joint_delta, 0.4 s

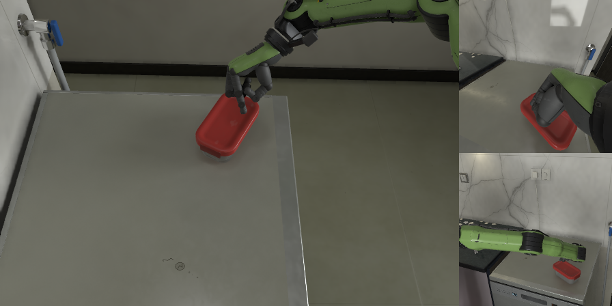R joints -41 96 64 54 117, 422 -534 140, 5 56 -83, 100 3 8, 0, tips 21 44 80, 17 47 124, 6 44 75, -10 40 66. Torso joints 727. Camera 485 77 868, -4 -56 -83, -100 1 4

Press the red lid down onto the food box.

R498514474613539500t500500500i500501500m500500500r500500500 T502
